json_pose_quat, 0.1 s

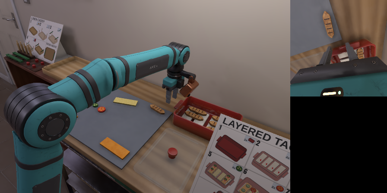R 744 169 101, 1 0 -100, 97 26 1, 44. Camera 208 -360 620, 48 67 -57, 82 -56 3
{"arm": {"position": [0.744, 0.169, 0.101], "rotation": [0.004, 0.608, 0.794, 0.000], "gripper": 0.044}}

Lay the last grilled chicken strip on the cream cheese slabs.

{"arm": {"position": [0.708, 0.214, 0.080], "rotation": [0.001, 0.626, 0.780, 0.002]}}
